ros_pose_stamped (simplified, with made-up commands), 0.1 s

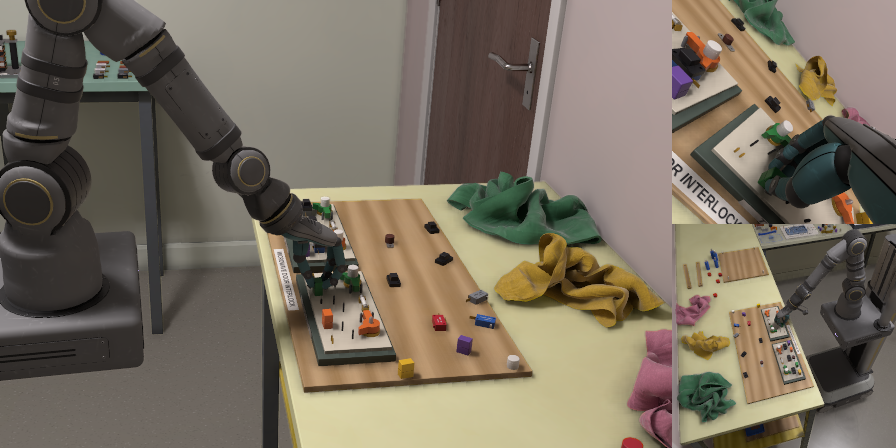R 433 -28 49, 4 0 -100, 100 -5 4, 6, tips 11 30 104, 18 48 105, 3 49 105. Base. Camera 169 -1134 676, 23 88 -43, 97 -23 4
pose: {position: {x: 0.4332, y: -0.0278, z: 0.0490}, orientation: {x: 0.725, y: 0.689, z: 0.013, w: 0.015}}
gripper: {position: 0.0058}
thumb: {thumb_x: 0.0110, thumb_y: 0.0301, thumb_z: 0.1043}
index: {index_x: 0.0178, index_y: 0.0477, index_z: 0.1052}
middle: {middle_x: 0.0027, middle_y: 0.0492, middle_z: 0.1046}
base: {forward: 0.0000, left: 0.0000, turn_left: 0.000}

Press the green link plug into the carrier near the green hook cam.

pose: {position: {x: 0.4321, y: -0.0282, z: 0.0470}, orientation: {x: 0.724, y: 0.689, z: 0.012, w: 0.013}}
gripper: {position: 0.0000}
thumb: {thumb_x: 0.0105, thumb_y: 0.0295, thumb_z: 0.1044}
index: {index_x: 0.0178, index_y: 0.0478, index_z: 0.1053}
middle: {middle_x: 0.0028, middle_y: 0.0493, middle_z: 0.1047}
base: {forward: 0.0002, left: 0.0000, turn_left: 0.000}
